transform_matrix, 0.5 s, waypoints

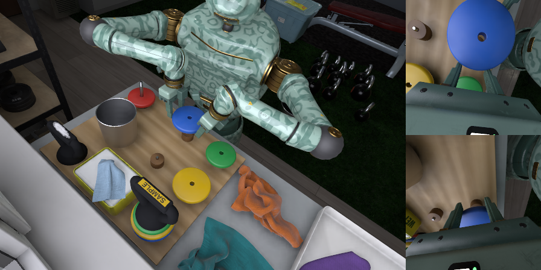R 390 -37 115, 1 12 -99, -99 12 1, 50. L 407 95 117, -4 -28 -96, -99 12 0, 50. Base. Camera 941 297 782, -59 -22 -77, -51 85 15
right matrix: -0.124 -0.992 0.008 0.390 -0.985 0.124 0.119 -0.037 -0.119 0.007 -0.993 0.115; gripper: 0.050
left matrix: -0.116 -0.993 -0.037 0.407 -0.953 0.121 -0.277 0.095 0.279 0.003 -0.960 0.117; gripper: 0.050
base: 0.000 0.000 0.000

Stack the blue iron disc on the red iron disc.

right matrix: 0.048 -0.999 -0.012 0.390 -0.988 -0.050 0.147 -0.116 -0.147 0.005 -0.989 0.163
left matrix: 0.056 -0.998 0.022 0.382 -0.951 -0.060 -0.302 0.006 0.303 -0.004 -0.953 0.163
